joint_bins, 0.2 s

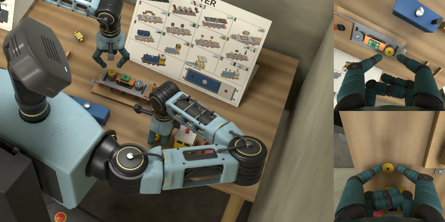R joints 85 55 -106 128 75 -76 65, 352 -171 18, 0 0 -100, 98 18 0, 32, tips 19 -24 131, 19 24 131, -19 -19 81, -19 12 105. L joints 107 28 -108 102 -78 77 -165, 446 71 127, 0 0 -100, -57 82 0, 29, tips 19 23 131, 19 -23 132, -19 19 83, -19 -10 113. Torso joints 676. Base. Camera -388 -540 1459, 48 24 -84, 52 -85 6

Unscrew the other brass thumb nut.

130 129 130 130 131 125 128 74 128 128 128 128 128 128 128 128 128 128 128 128 126 128 127 128 126 126 128 66 128 128 128 128 128 128 128 128 128 128 127 125 128 128 128 128
